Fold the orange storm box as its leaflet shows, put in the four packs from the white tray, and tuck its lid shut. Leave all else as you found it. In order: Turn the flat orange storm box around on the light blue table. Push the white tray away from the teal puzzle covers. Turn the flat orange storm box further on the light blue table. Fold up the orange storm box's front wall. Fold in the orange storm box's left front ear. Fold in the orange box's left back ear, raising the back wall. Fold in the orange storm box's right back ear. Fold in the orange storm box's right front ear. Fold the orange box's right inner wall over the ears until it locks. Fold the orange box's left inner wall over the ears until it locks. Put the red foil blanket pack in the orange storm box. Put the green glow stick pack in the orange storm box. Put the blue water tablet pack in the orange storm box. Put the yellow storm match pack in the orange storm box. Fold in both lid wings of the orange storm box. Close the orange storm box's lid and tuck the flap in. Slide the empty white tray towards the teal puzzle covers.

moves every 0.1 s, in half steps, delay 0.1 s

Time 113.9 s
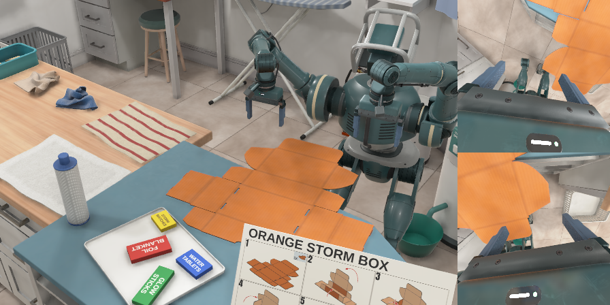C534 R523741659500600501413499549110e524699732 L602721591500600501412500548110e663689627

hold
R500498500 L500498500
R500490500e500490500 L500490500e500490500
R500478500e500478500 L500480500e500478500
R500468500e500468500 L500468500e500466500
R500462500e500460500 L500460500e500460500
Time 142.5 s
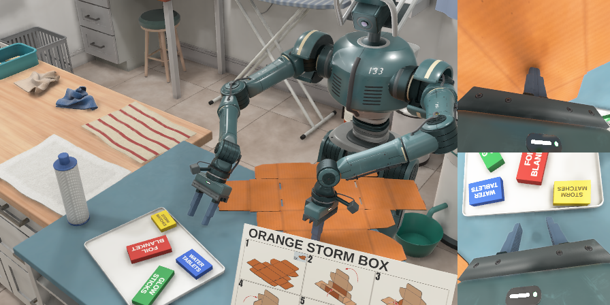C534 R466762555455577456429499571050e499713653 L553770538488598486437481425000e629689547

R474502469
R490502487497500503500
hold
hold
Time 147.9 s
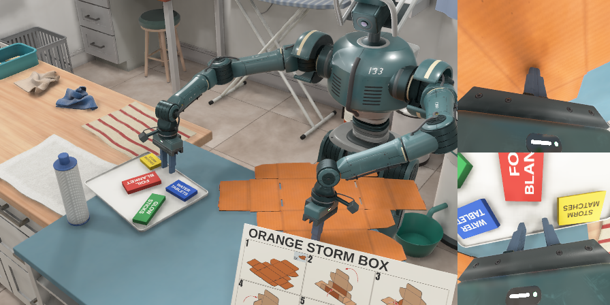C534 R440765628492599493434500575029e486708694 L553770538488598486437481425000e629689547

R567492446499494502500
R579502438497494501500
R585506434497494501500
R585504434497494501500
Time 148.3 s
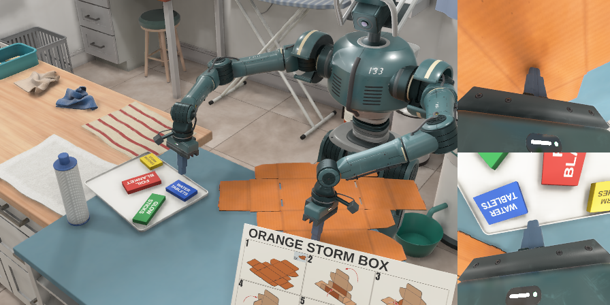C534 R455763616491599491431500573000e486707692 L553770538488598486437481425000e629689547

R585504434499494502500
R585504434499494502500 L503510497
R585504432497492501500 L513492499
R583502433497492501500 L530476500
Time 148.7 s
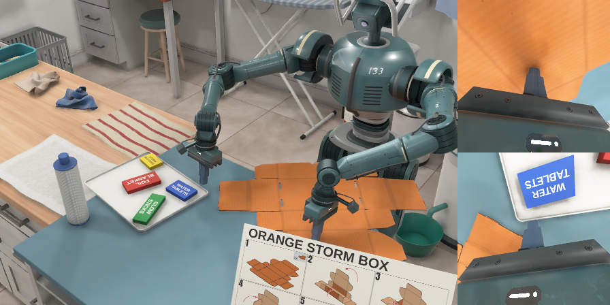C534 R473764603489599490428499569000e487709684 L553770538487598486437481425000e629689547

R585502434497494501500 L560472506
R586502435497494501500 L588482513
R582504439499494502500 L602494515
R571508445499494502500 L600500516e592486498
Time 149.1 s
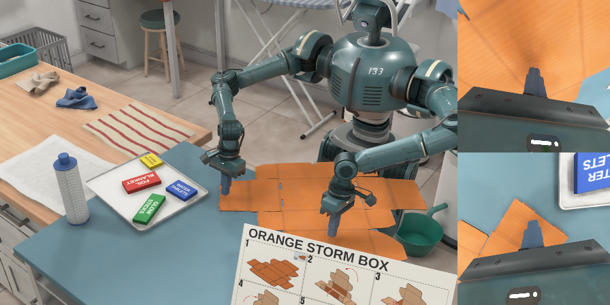C534 R490765589489599488425500566000e490710672 L567766540488598485437481425000e641685545

R549522462 L573518512
R528538481498498499500 L541534506
R509538493 L516538503
R503528499 L502530501
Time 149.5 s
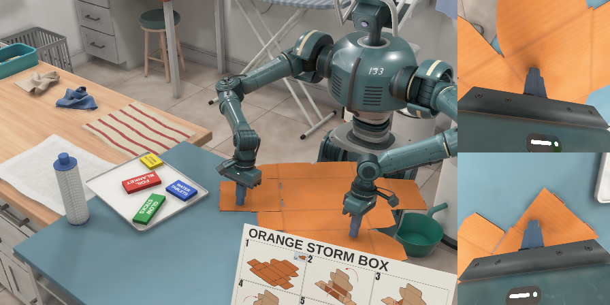C534 R499769582488598487423500564000e494713663 L580770542487598485437481425000e655685545

R501526513 L490522498
R499526532 L478520495
R502526557 L459520489
R502528577 L443522487
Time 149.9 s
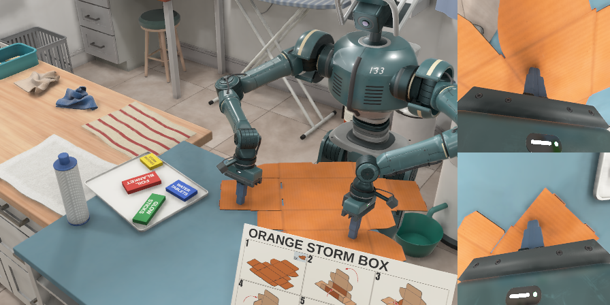C534 R500769585488598485423500564000e493713666 L579770541488598485437481425000e654685545

R505528591 L429522489
R510526600 L419522492
R514526604 L410522497
R514526604 L407524504
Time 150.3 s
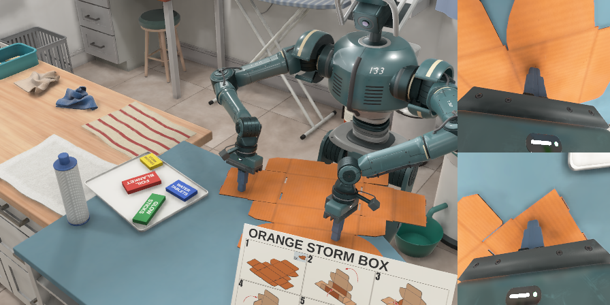C534 R501769602488598484423501564000e488713681 L565770539488598485437481425000e642687545

R514526599 L402522511
R513526592507500499500 L403522518e408516526
R512526579 L413522520e421516527
R510526563 L431522519
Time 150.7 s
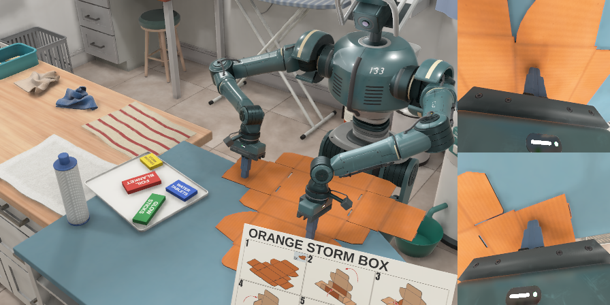C534 R504769620487598484423500564000e487712698 L547770542488598485437481425000e625689549

R507526540 L458522512
hold
hold
hold
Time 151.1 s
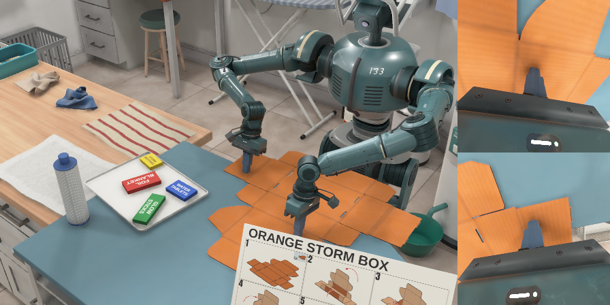C534 R505769625487598484423500564000e487711704 L541770543488598485437481425000e617690552

R490524509 L483520504499498502500
R477524508 L472518505497498503500
R456524505 L452518506495500507500
R439524500 L435518499492500508500
R430524481 L426520479492500509500
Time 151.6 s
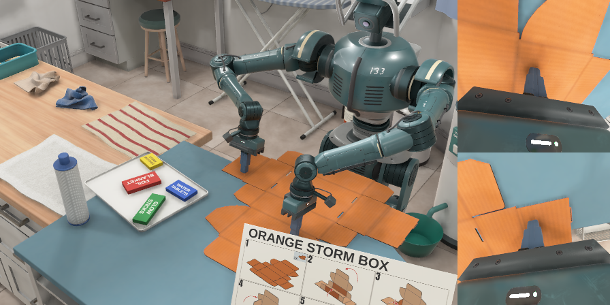C534 R503769626488598486423500564000e487710705 L537770544486597482438477425000e614691553

R429524463 L426520460489500511500
R430524444 L432520441489500511500
R435524438 L440520436489500511500
R445526444 L449520441490500509500
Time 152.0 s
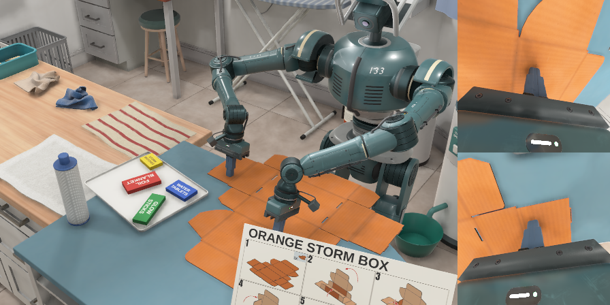C534 R490769619489598487423500564000e486711700 L523770537479594474439467428000e605695559

R458526456 L459520454493500506500
R472524473500500500500 L473520471497500503500
L487520486
hold
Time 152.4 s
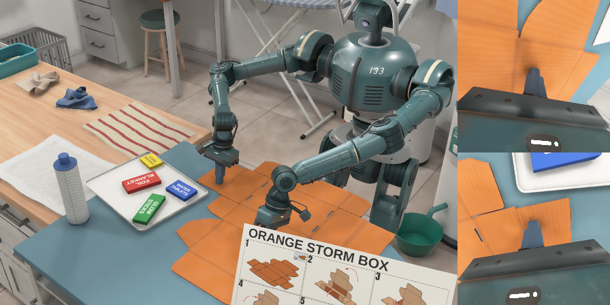C534 R483769610489599487423500564000e486711692 L516770528475592470441460430000e599700564

hold
R493504497 L497500497
R495488496500500500540 L502486501
R507484490500500500540 L524482519503500497500
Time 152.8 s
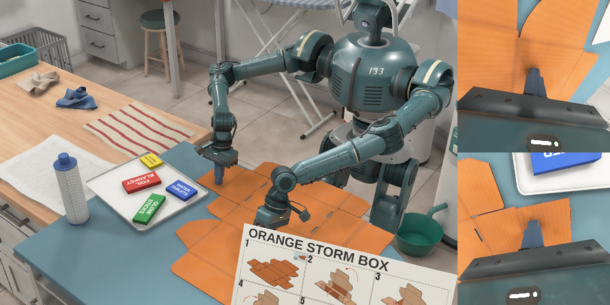C534 R482769610489599487423500564000e486711692 L515770528475592470441461430000e599700564

R529486484502500501540 L556486548506500496500
R543494475503500499540 L579494564508500492500
R548500468503500499540 L587498572510500491500
R552500465503500499540 L588498574510500491500e563454470
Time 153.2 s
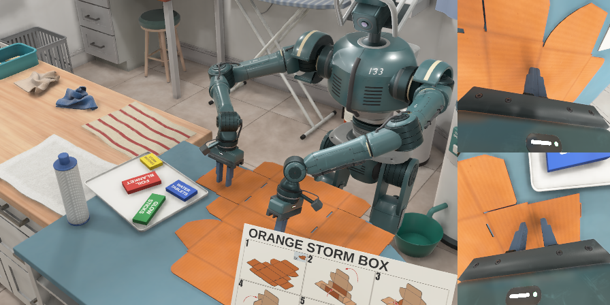C534 R488767606490599489423499564033e487711688 L528767538478594473440465428000e609692556

R553498466504500500540 L592498576510500491500
R553498466505500498540 L592498576511498489500
R553500466503500497540 L592500576511498489500
R553500466503498497540 L588500579511500489500
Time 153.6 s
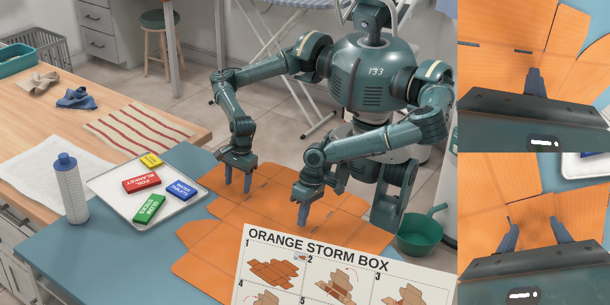C534 R499766598490599492423498564069e488712678 L546766553484597480438474426000e622684551

R553498468505498498537 L582498583510500491500
R553498466 L574498592511500489500e524486495
R552500465503500499500 L563500596511500489500e506488501
R548500468503500499500 L550502606513500490500e486490507
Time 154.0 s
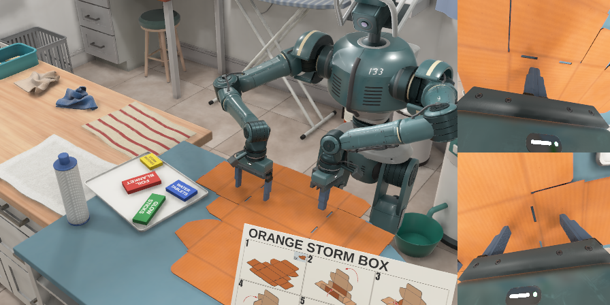C534 R510766591491599494423497563105e492712667 L563766571490599487437483424000e630680548

R544502473503500497500 L540502610513500490500
R535508478503500499500 L528502612510500491500
R524516484503500499500 L521504613510500491500
R515522491 L516510605510500491500
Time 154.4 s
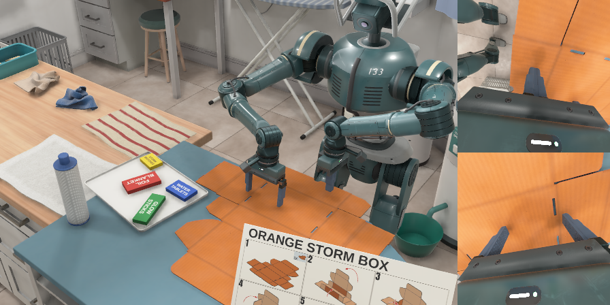C534 R519767586492600497423496563110e496713659 L571766594496600495436493423000e625679550

R506526496 L514516591510500491500
R503530499 L509532560
R500536500 L505544530e469524513
R500538500 L501534507
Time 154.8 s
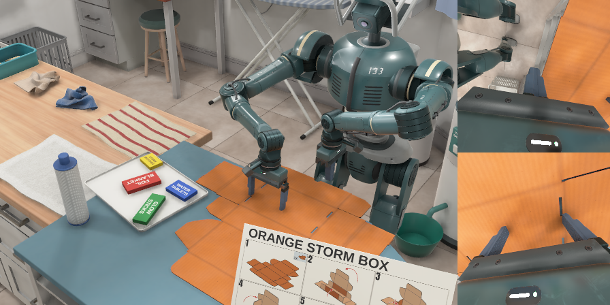C534 R520769585494600495423498563109e497715657 L573770611500600499436500423000e613683555

hold
hold
hold
hold
hold
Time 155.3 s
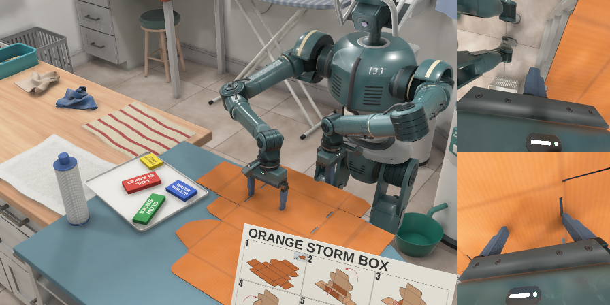C534 R520769585495600495422499563109e497715658 L574773612500600500436500423000e611685556

L496502494
L495502491
hold
hold
L496500494
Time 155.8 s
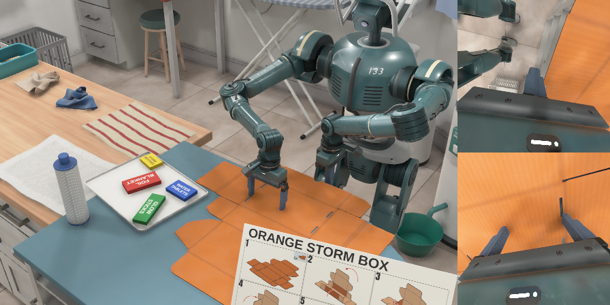C534 R520769585495600495422499563109e497715658 L573773611500600500436500423000e611685555

R500540500 L486498481
R500542500 L476496470
L480492474
L488484486
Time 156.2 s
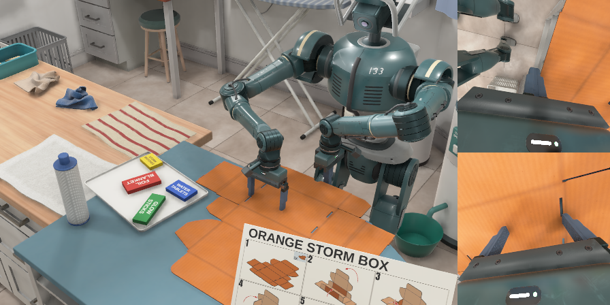C534 R520769585494600495422499563109e497715657 L571773609500600500436500423000e612685555

R500544504 L487472486493498506500
L485462485486498512500
L482452481479500519500
L478448475473500523500
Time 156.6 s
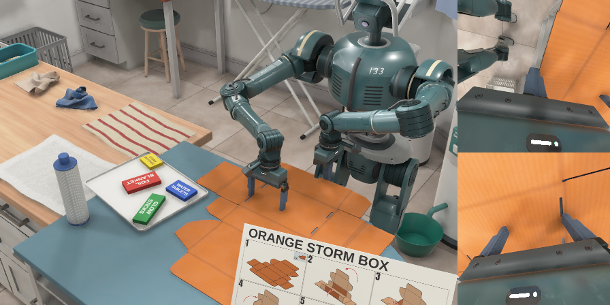C534 R520769584494600494423499563109e497715657 L571767607498600496437495423000e613681555

L472450464470500524500
L468456452476500520500e511454511
L471464429493500506500
L479476406513500490500
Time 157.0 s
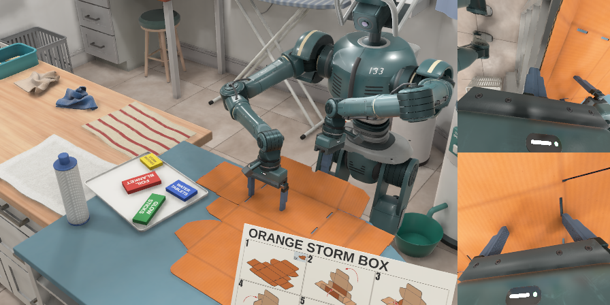C534 R520769584494600494423499563109e497715657 L566757602482596478439472426000e614671558

L487492392529500488500
L490506385536502496500
L494526391537502500500
L503534406533502499514
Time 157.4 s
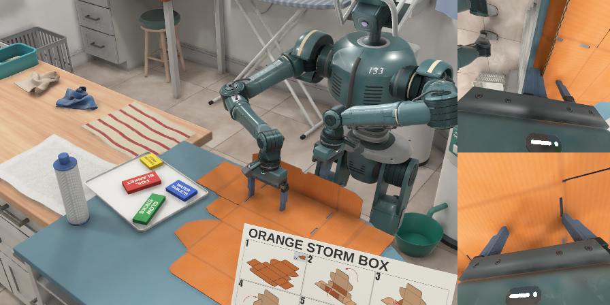C534 R520769584494600494423499564109e497715657 L563754583487599495437488423000e631675549

L535512465516502494500
L569486521496500490529e539474501
L593486548480498491500e538456508
L601504539474498495529
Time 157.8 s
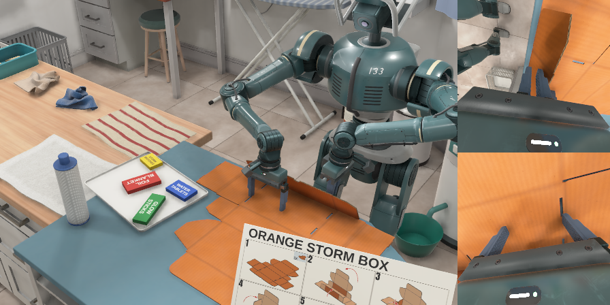C534 R520769584494600494423499564109e497715657 L571755575490599508436500423015e643679546

L602532506474498500500
L588550477476498505525
L549558456
L510558441496498498521
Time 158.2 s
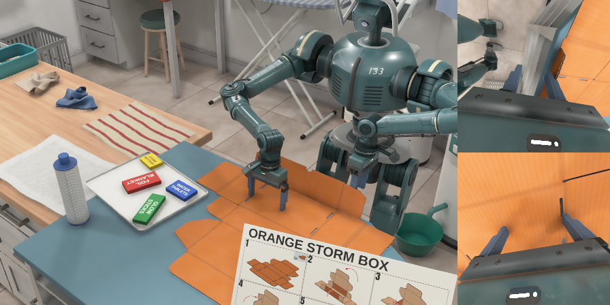C534 R520769584494600494423499564109e497715657 L591759579488599489437484424051e655677546

L472550434503496493500e480516496
L445532446509496489519
L425484492513498486500
L421460527518500484492
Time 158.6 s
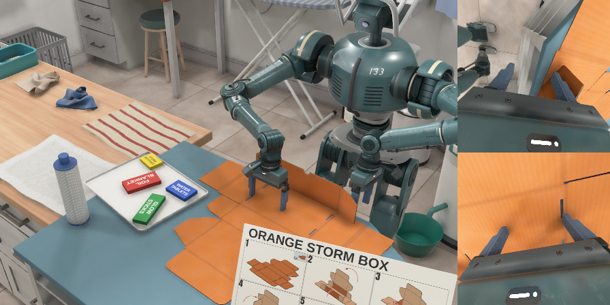C534 R520769584494600495424499565110e497715657 L588766569490599488437484424080e654680546

L426450542519500486500
L436452544515500489476
L450464540
L465480535503500499479
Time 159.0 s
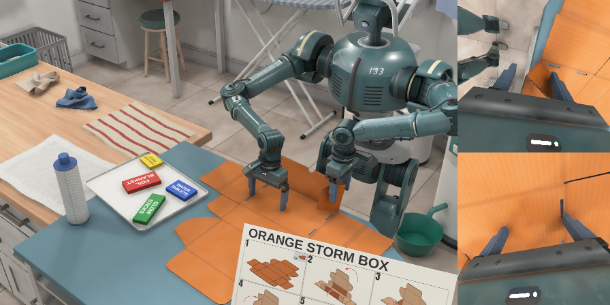C534 R520769584494600495424499565110e497715657 L573757576500600499437499423063e637677548

L478494521
L482500506500500500479
L484502496
L489504491500500500478
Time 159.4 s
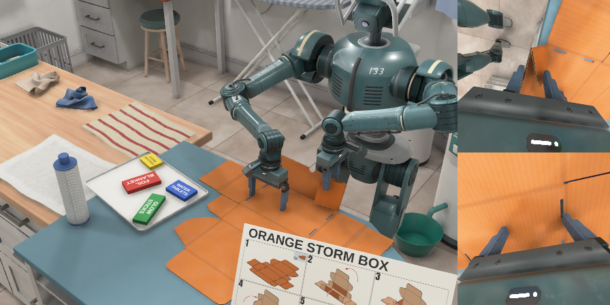C534 R520769584494600495424499565110e497715657 L568754582500600500437500423034e631675549

L489506489
L490506487500500500481
L494506489
hold
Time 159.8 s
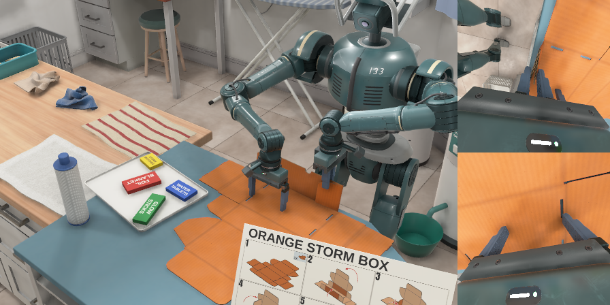C534 R520769584494600495424499565110e497715657 L566754580499600499437499423013e630675550

L501506498
hold
L503506499
Le500498500
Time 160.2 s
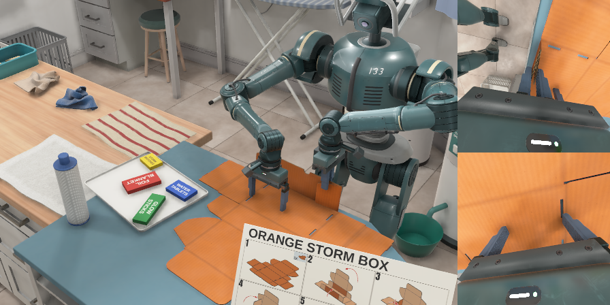C534 R520769584494600495424499565110e497715657 L566754580498600498437497423011e630675550

hold
hold
L503504499506500496511
L502498496
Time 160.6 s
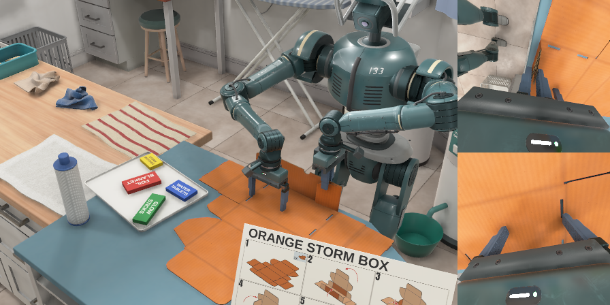C534 R520769584494600495424499565110e497715657 L565754580498600498437497423011e630675550

L500478489504502495500
L500458480502504496478
L507462468501516498500
L519478456502530501500
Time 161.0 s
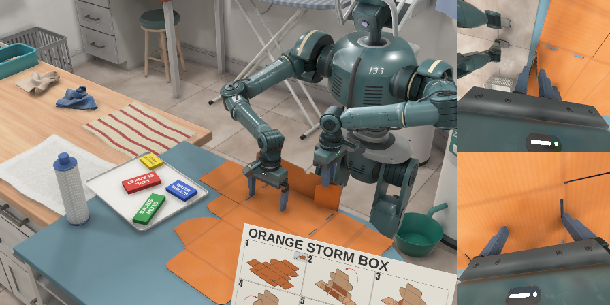C534 R520769584494600495424499565110e497715657 L566748578500600499435500424015e632673550

L525490447502538501500
L526496444501540498500
L521502441499538497500
L513506443501538498500e530506495
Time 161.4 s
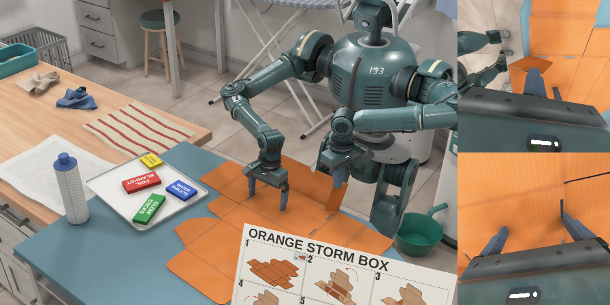C534 R520769584494600495424499565110e497715657 L572745567500600500417500444000e641674548

L507510442500538500500
L498512443500538500500
L489518443499538497500
L483524443501538498500
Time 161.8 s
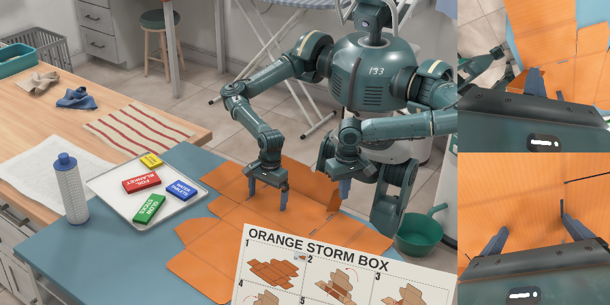C534 R520769584494600495424499565110e497715657 L574747556500600500405500469000e646677547

L479528443500540500500
L476528444500540500500
L474526443500540500500
L474528443500538500500
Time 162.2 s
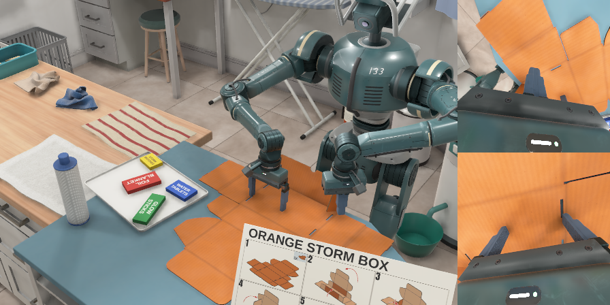C534 R520769584494600495424499565110e497715657 L570752545501600500400501497000e643681546

L474530443500538500500
L476528444500538500500
L477528442500538500500
L477528442499540502500
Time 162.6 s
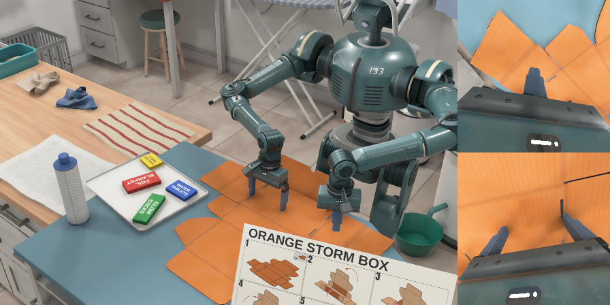C534 R520769584494600495424499565110e497715657 L566757533501600501403500524000e638686546

L474528443497540501500
L476530444498538499500
L477534451500538500500
L482538460500538500500
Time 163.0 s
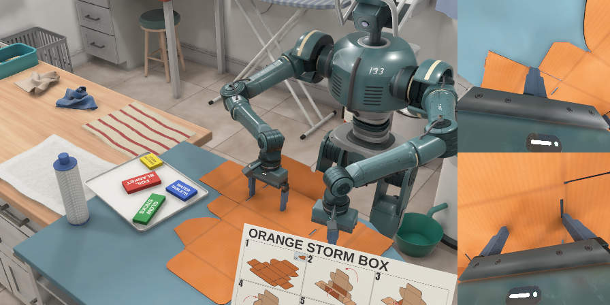C534 R520769584494600495424499565110e497715657 L561763522500600500414500550000e631692547

L487546475500532500500
L492550488500524500500
L497534497500514500500
L497514497
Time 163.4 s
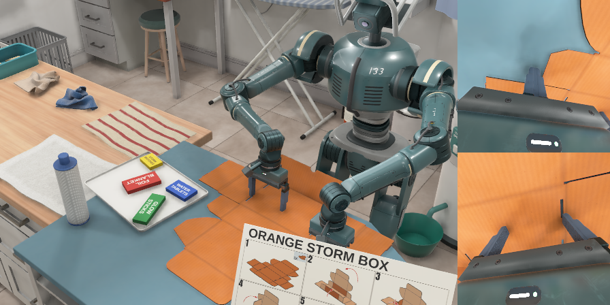C534 R520769584494600495424499565110e497715657 L560771518500600500426500567000e625698548

hold
hold
L483504508
L472504519e480490507
L476496516e485486505
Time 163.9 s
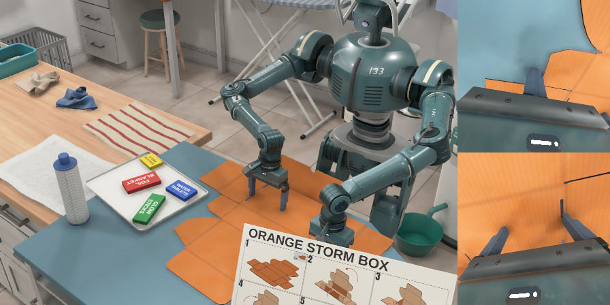C534 R520769584494600495424499565110e497715657 L559771519500600500427500568000e625698548

L487488505e497490501
L485474509506500507500
L482462512512500512500
L475456518518492519500
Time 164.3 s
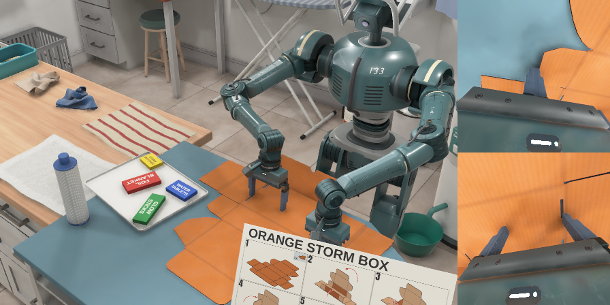C534 R520769584494600495424499565110e497715657 L557768521500600500426500568000e624696549

L468458525522482520500
L457466534522474516500
L447478543519468510500
L440494548516466504500
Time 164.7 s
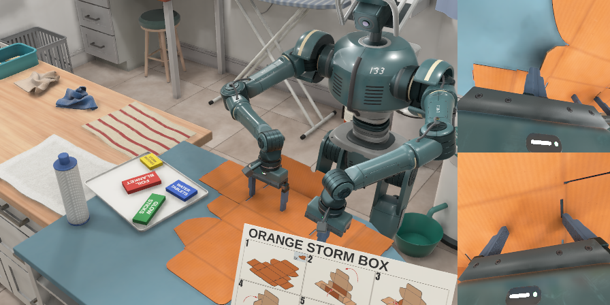C534 R520769584494600495424499565110e497715657 L553758525487599511420483558000e627694547

L438514550512464498500
L439534546509462493500
L447552538508462491500
L460538528507468494500
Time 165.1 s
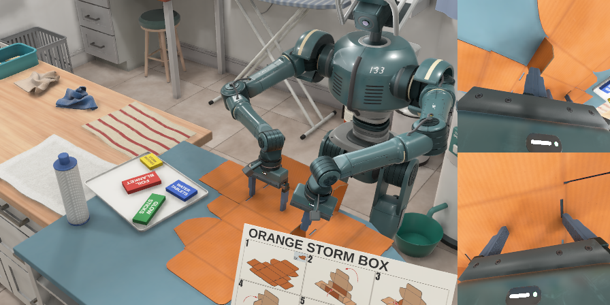C534 R520769584494600494424499565110e497715657 L543756535484597515408479535000e621693550

L474524520503474497500
L479524515503478497500
L479528513503478497500
L478538510504472495500
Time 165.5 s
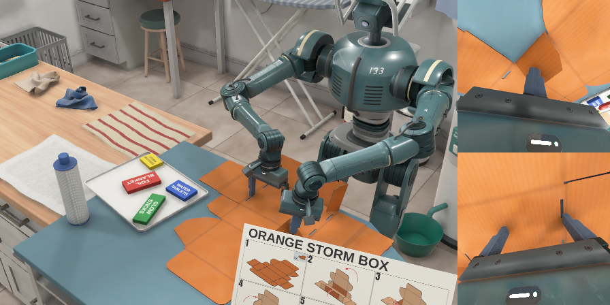C534 R520769584494600495424499565110e497715657 L537762540484598515403482515000e616696552

L481542509503466493540
L493516501502464490540
L502482490498462490540
L509460484498462490540e505458498
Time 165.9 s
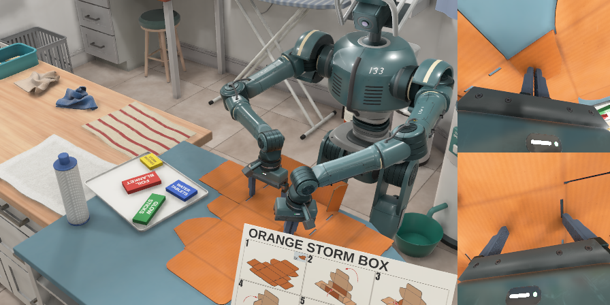C534 R520769584494600495424499565110e497715657 L534768543485598513401486492009e612698554

L510458487498462490540
L508458486498462490540
L508462486498464490540
L508462482498462488540
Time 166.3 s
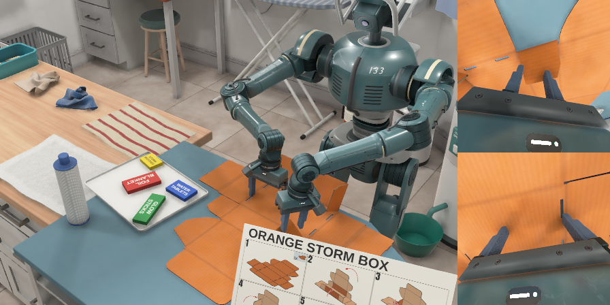C534 R520769584494600495424499565110e497715657 L536758540489599507407492465045e613690554

L508466477497462488540
L506474470496462490540
L508488466498464490532
L507514473499468491500
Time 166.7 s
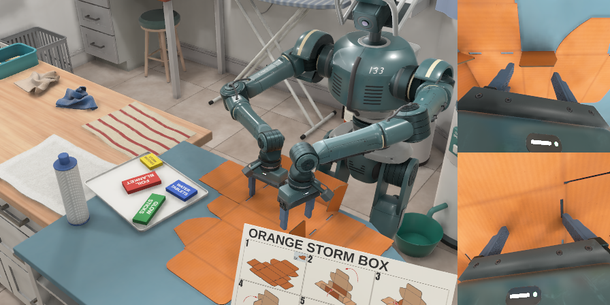C534 R520769584494600495424499565110e497715657 L539750536495600502420497441081e612685555

L506540481499474493500
L502556490498486495500
L499556493
L495536496
